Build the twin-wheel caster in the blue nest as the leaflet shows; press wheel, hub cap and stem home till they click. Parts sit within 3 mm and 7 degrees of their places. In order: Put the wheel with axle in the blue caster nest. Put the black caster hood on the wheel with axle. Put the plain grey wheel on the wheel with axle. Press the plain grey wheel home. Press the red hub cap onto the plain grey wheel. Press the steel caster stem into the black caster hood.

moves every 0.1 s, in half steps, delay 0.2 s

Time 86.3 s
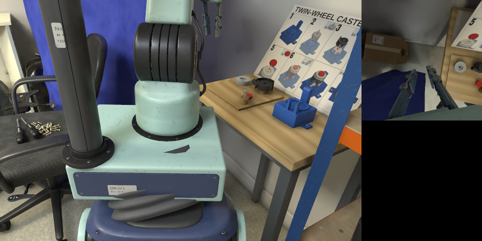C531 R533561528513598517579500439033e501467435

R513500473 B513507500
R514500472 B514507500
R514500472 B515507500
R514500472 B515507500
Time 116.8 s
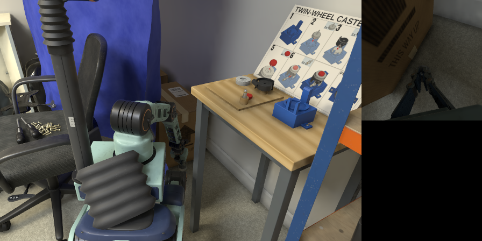C531 R509787594515589543595500467007e484649521

hold
hold
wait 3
R523496491500504500500
R550492483500506500500
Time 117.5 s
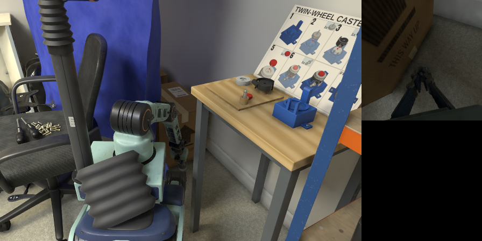C531 R509787594515589543595500467007e484649521

R566486475500510500500
R576484471500512500500
R579482467498516500500
R576480463498516500500
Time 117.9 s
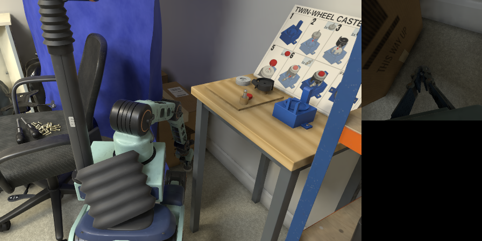C531 R520785590517589542592500462007e490647521

R575476459500516500500
R567476459500516500500
R559476461500514500500
R549478463498510500500
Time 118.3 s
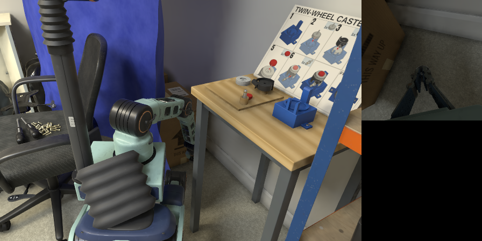C531 R536780582522589540587500451007e501641519

R535484474500506498500
R523490485
R510496492
hold
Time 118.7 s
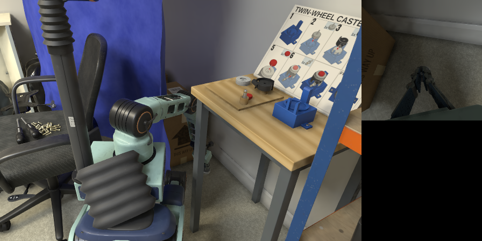C531 R545776575525589538584500446007e508634517

hold
hold
hold
hold
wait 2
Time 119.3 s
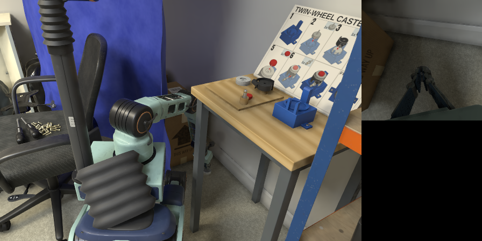C531 R546776574525589538584500446007e509634516

hold
R500496500
R500488500e505488497
R500478500e505480497
R502472502e503472497
R500466500e502466500
R500458500e500456502
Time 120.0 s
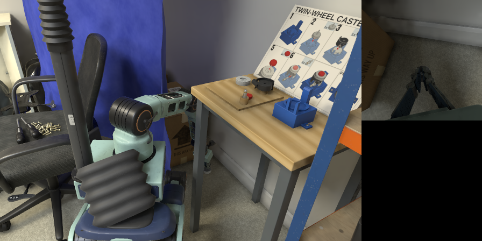C531 R546773574525589538584500446007e510631516

R500450500e501448504
R500456500e500454502
R500462500e500462500
R500464500e500464500
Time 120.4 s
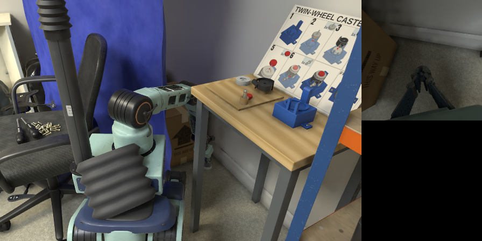C531 R546764574525589538584500446007e510622516

R500464500e500464500
R500466500e500466500
R500466500e500466500
R500464500e500464500
